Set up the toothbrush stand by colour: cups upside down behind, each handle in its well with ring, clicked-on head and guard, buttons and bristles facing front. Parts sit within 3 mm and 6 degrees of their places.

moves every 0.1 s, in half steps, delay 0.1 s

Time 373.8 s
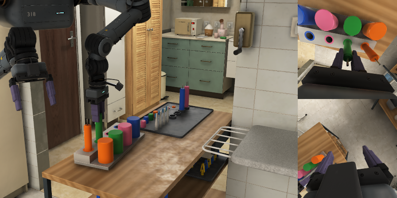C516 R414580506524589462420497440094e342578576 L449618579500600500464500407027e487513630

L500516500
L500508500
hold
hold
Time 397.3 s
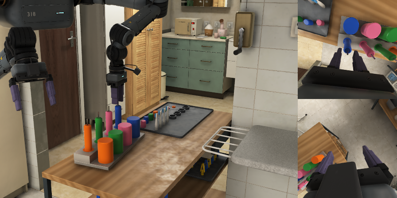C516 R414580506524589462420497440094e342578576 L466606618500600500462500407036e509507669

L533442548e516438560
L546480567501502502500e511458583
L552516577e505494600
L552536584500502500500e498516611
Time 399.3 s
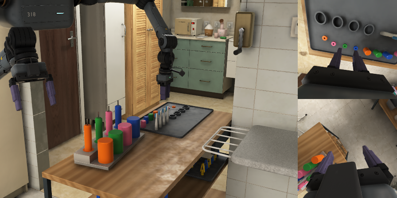C516 R414580506524589462420497440094e342578576 L524633704499600500454500411036e493504738

L552536577499502498500
L542532562499504498500
L530528545
L519524525
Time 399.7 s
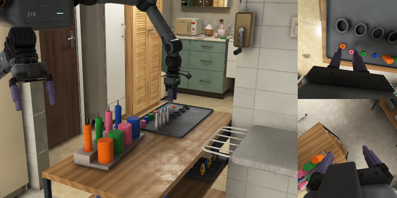C516 R414580506524589462420497440094e342578576 L533640718500600500452500412036e495508735

L508518512
L501510504
L501504502
hold
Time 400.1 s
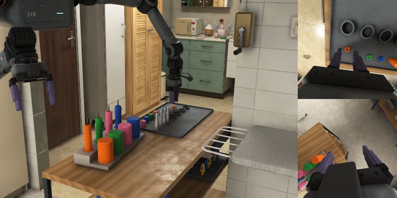C516 R414580506524589462420497440094e342578576 L534643720500600500452500412036e496509734

hold
L500500500500500500491
hold
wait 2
L499502498
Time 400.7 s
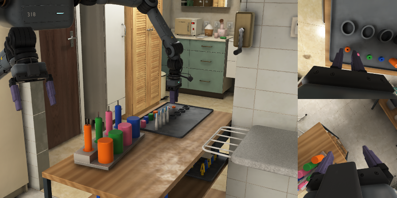C516 R414580506524589462420497440094e342578576 L534643720500600500452500412027e496509734

L499520498
L500538500
L500536500
L500522500
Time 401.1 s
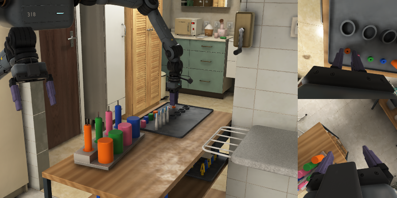C516 R414580506524589462420497440094e342578576 L534648720500600500452500412027e498513729

L500510500
hold
hold
hold
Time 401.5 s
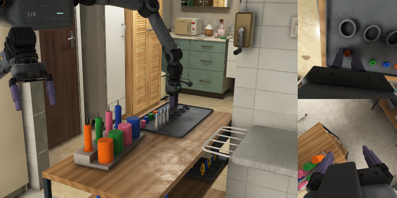C516 R414580506524589462420497440094e342578576 L534650720500600500452500412027e498514729

L501500502500500500489
hold
L500500500
hold
hold
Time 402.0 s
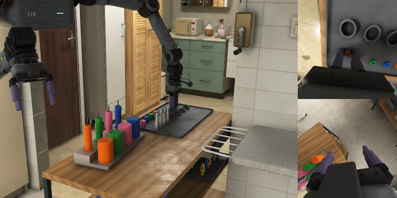C516 R414580506524589462420497440094e342578576 L534650720500600500452500412018e498514729

hold
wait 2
L499472496
L494444487500498500500
L478436461
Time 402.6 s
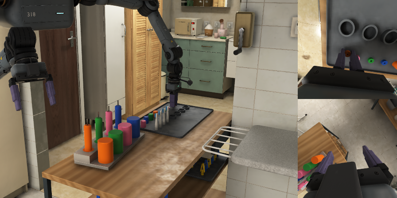C516 R414580506524589462420497440094e342578576 L534644719500600500453500412018e496510733

L460444431
L451452413500498500500
L448458410
L447464408501498502500
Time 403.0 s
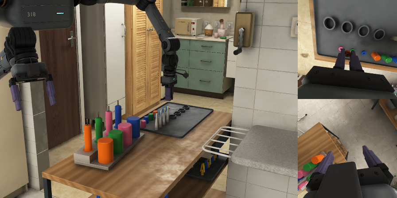C516 R414580506524589463420497440094e342578576 L524633702501600500454500411018e493505738

L447468406
L447470406500498500500
L447472408
L447474408501498502500
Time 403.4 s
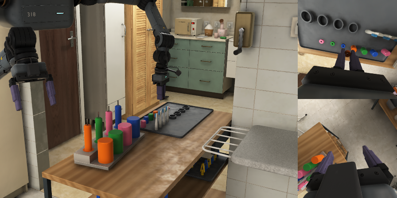C516 R414580506524589462420497440094e342578576 L512626681501600500455500411018e496506733

L447472406
L447474406500498500500e531510441
L447476406e532508434
L445476407498498501500e531506424
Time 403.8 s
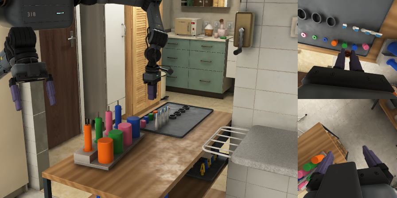C516 R414580506524589462420497440094e342578576 L501620661500600500456500410018e503508721

L445476407e527512419
L447476406501498502500e526512409
L444476405
L446474404500498500500
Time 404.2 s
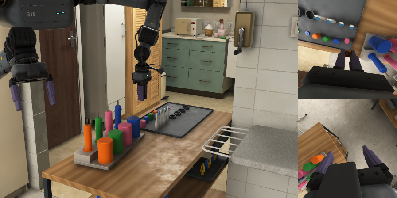C516 R414580506524589462420497440094e342578576 L488615640500600500457500410018e509510701

L447476406500496500500
L447476406
L447476406
L444476405500498500500e488488384
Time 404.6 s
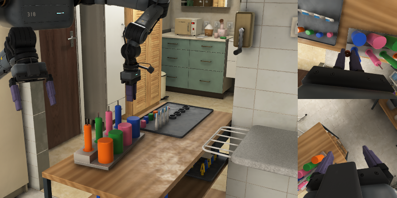C516 R414580506524589462420497440094e342578576 L477609619500600500459500409018e509512678

L446478404e483470381
L447478406500498500500e473466384
L446478409e466470393
L447480406500498500500e458482400
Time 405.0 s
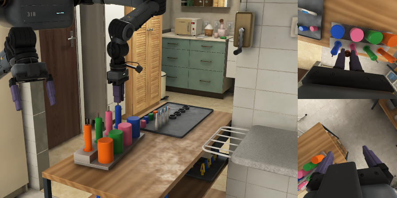C516 R414580506524589462420497440094e342578576 L466605601500600500460500408018e505507658

L446480404e452494409
L444482405498498501500e443486407
L444486405e438476411
L446490404500498500500e429484414
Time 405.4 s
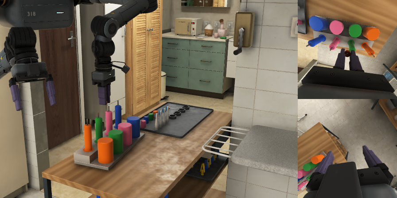C516 R414580506524589462420497440094e342578576 L453601577500600500462500408018e491502632

L447496408500498500500
L457502424
L469512447
L483516468500498500500
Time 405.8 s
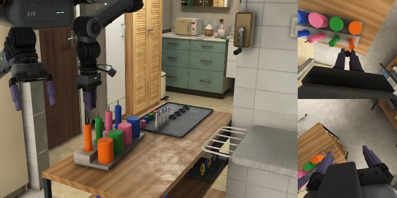C516 R414580506524589462420497440094e342578576 L443601561500600500463500407018e477504619

L492516484
L498510494
hold
hold
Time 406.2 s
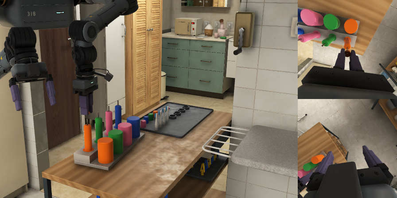C516 R414580506524589462420497440094e342578576 L442603559500600500463500407018e474505617

hold
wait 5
L501510502
L501520502
L498524501
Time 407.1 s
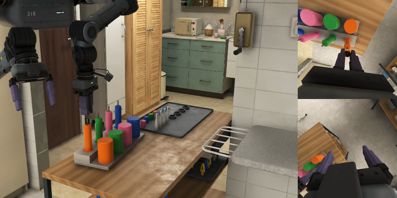C516 R414580506524589462420497440094e342578576 L442605559500600500464500407018e474506617

L498520501
L500516500
L502512499
L500508500
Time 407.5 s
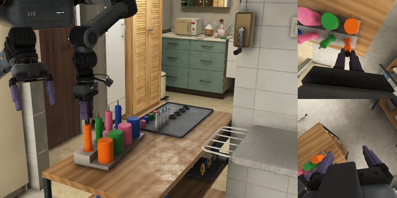C516 R414580506524589462420497440094e342578576 L442609559500600500464500407018e473509617

hold
hold
hold
L500512500
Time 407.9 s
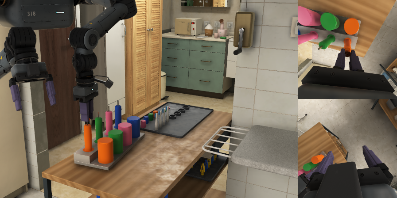C516 R414580506524589462420497440094e342578576 L442610559500600500463500407018e473509617

L500524500
L498524501
L500516500
hold
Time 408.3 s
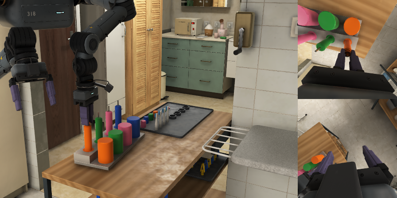C516 R414580506524589462420497440094e342578576 L442614559500600500463500407018e472511617

hold
hold
L500500500500500500514
hold
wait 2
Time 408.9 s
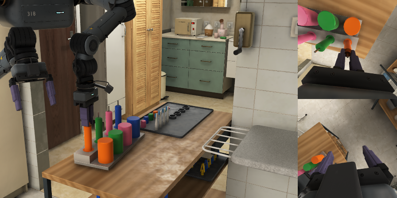C516 R414580506524589462420497440094e342578576 L442614559500600500463500407018e472512617

hold
hold
L500484500
L500458500500502500500
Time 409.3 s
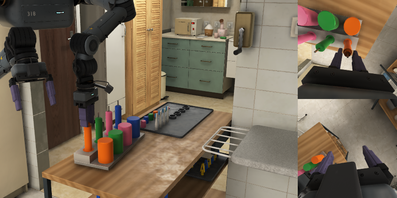C516 R414580506524589462420497440094e342578576 L442613559500600500463500407032e472511617

L506432506
L513412519500502500500e535430516
L522416541e547418526
L535438564500502500500e561438549
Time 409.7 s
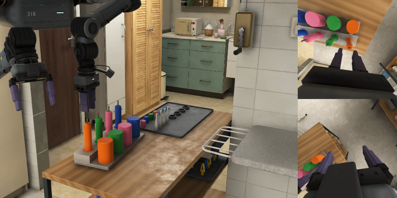C516 R414580506524589462420497440094e342578576 L445596563500600500462500408032e480498621

L545468582
L549496589
L548516591502502499500
L548526591
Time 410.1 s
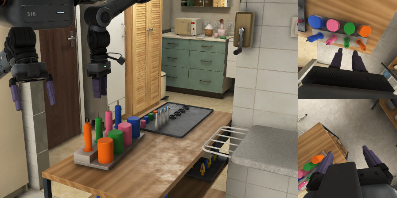C516 R414580506524589463420497440094e342578576 L455594582500600500461500408032e494494636

L547530589501502502500
L550530591501502502500
L550530591500502500500
L548530591
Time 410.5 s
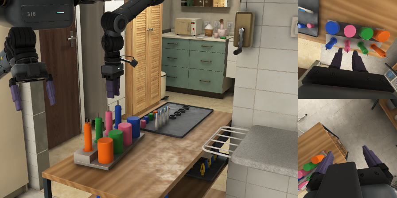C516 R414580506524589463420497440094e342578576 L466600602500600500460500409032e505497654

L548530591500502500500
L549528589500504500500
L549528589
L547528589
